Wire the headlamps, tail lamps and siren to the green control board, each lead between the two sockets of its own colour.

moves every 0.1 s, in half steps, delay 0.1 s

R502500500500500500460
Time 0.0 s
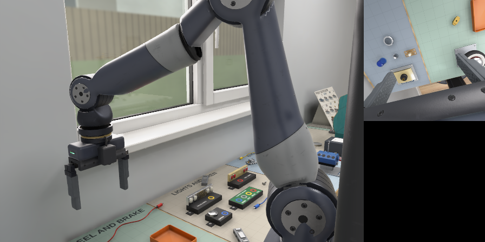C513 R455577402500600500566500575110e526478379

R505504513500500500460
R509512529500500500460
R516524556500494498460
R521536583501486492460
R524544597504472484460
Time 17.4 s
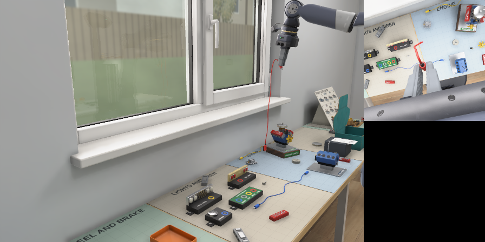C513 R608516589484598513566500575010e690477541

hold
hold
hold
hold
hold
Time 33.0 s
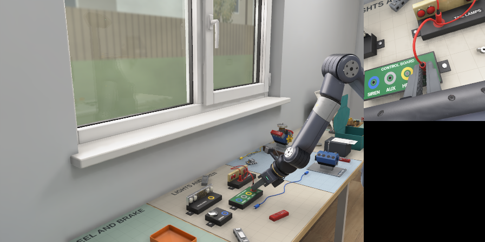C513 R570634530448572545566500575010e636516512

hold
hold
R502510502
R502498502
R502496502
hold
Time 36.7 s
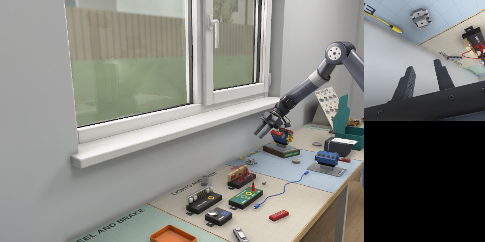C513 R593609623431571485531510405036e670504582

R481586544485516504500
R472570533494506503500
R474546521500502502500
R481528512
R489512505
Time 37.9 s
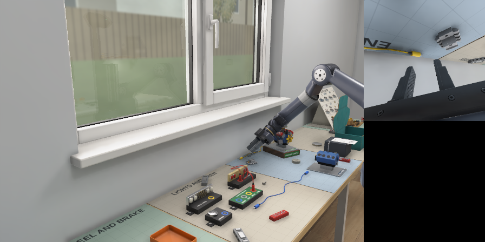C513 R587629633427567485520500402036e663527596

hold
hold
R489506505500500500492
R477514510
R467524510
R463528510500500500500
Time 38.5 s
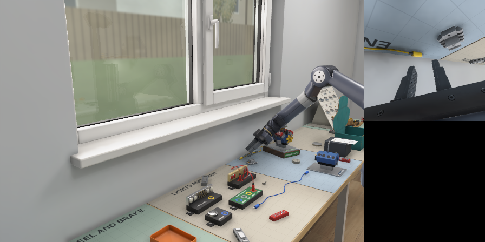C513 R583631635427567485520500402028e660532597

R465532506
R472530503
R482524500
R490516499
hold
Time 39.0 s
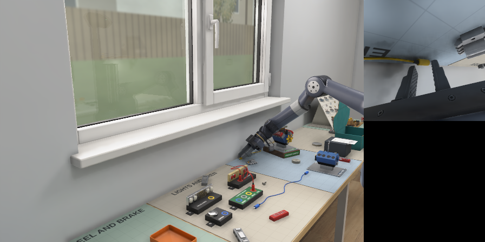C513 R575639636427567485521500402028e657541598

R500502498
R502498498500500500473
hold
R502498500
hold
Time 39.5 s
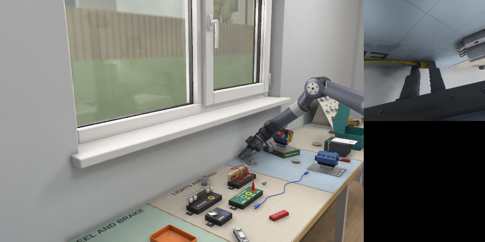C513 R575640636427567485520500402014e656542598

hold
hold
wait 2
R517486492
R532470479
R539446456
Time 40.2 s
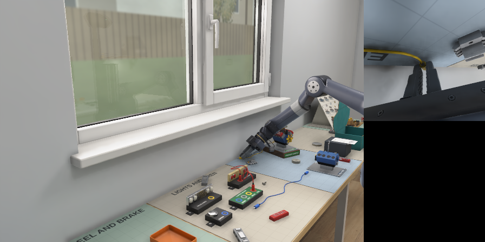C513 R578637634427567485520500402010e658537597

R537426434
R517414417504496498500
R494412409508492497500
R472414406513486493500
R459416413517482492500
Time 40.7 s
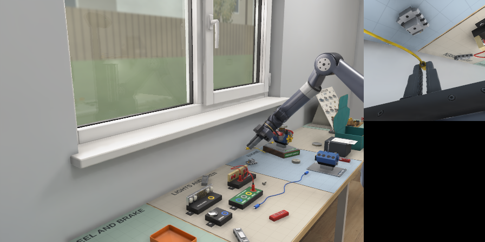C513 R581618615429569486524504403010e661515586

R454412419523478490500
R458408423527474489500
R477402429534470486500
R505400436538466484500
R550414447538464484500
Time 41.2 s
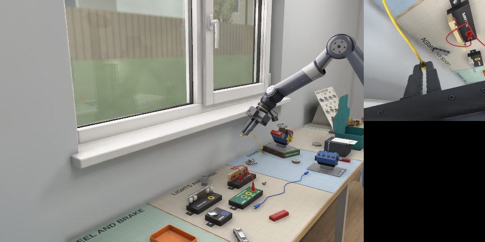C513 R572590593442581490551527418010e664493560

R587434455538462484500
R611450458540462484500
R618464454540464482500
R614474446540462482500
R608480433542462480500
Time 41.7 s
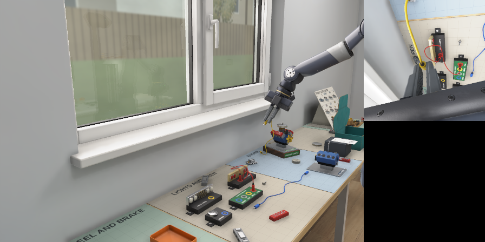C513 R597578581454589503577541451010e682480546

R584488414540464482500
R560492394540464482500
R524498386540464482500
R493502383538464482500
R468508384538464482500
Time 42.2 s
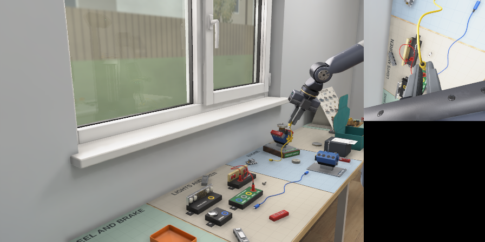C513 R612575555464590524592538497010e702474530

R454512388538464484500
R439518393538464484500
R428522402538464484500
R414528416536466486500
R407538434532468487500
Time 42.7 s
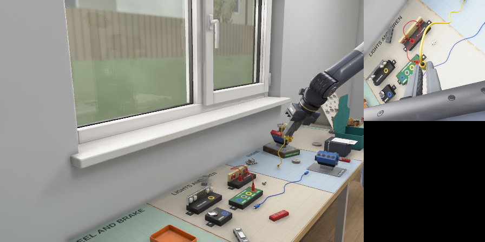C513 R594580524465582546590514542010e678480518

R401554463527474489500
R401568489523478492500
R415586509515484496500
R431600521510488497500
R449612525506494499500
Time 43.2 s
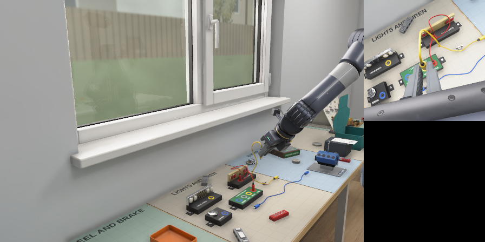C513 R571598519462575554581499558010e655495509

R465616522502498500500
R480604516500498500500
R493584511
R499560506
R502536502
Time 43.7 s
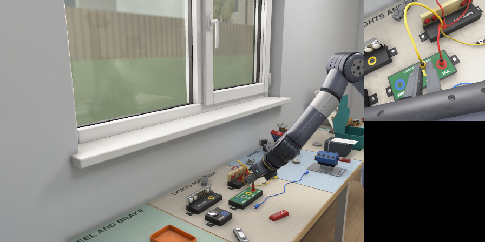C513 R564625523462574555580496560010e638514507

R502518502
hold
hold
hold
hold
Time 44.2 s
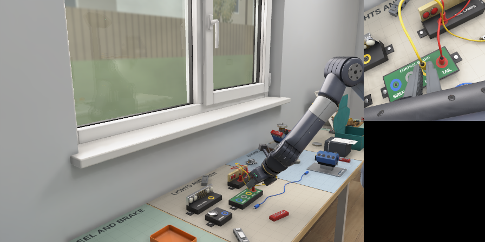C513 R564629523462574555580497560010e636518506

hold
hold
R502498502
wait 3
R502504500500504502500
R502510500500506502500
R500512500500504500500
R500510502
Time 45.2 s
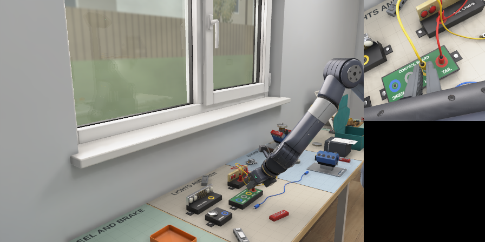C513 R564630523463574556582497558010e635519506

R502510502
R502510502
R502510500
R502514500
R502518500
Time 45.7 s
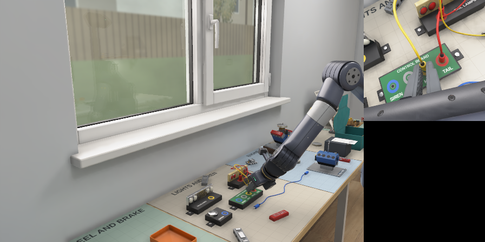C513 R564633523463574556582497557010e634521506

R502522502
R504526502
R504524502
hold
hold
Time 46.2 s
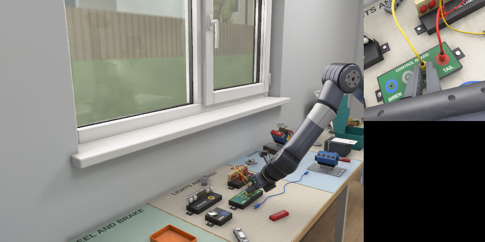C513 R564634523462572558582498557010e633523505

R504510502
R504498502
R504496502
hold
hold
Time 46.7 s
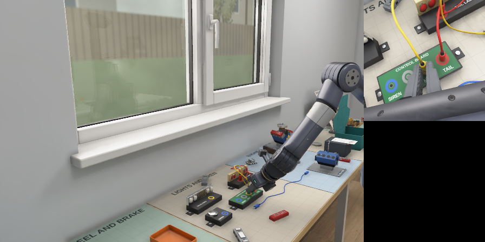C513 R564634523463574556582498558010e634522506

R504496500500502500510
hold
hold
hold
R504488496
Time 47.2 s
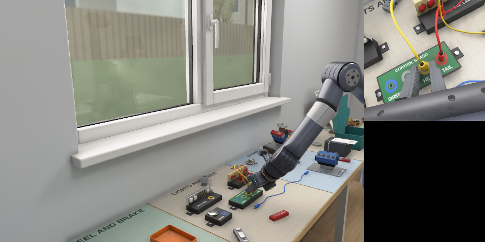C513 R564634523463574556582498557020e634522505

R509472487
R524448478500498498516
R545426475500498496500
R561412478498490486500
R574414488495476467500
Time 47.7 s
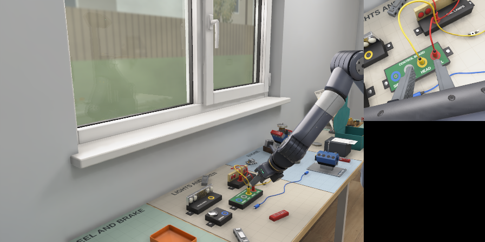C513 R571621518464575555581496559036e640513504

R575424498495466453500
R568438503494460445500
R561448509492456441500
R559454516493456439500
R555464530493456439500
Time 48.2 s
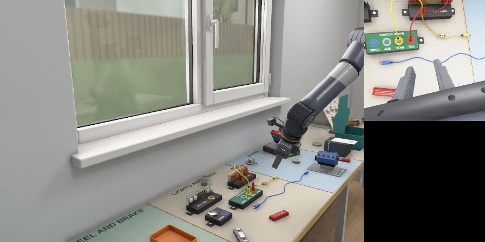C513 R588603519485589542547469582036e656494511

R545478547493454439500
R532496560493454439500
R517512566492456441500
R503526567492458441500
R495532566494456441500
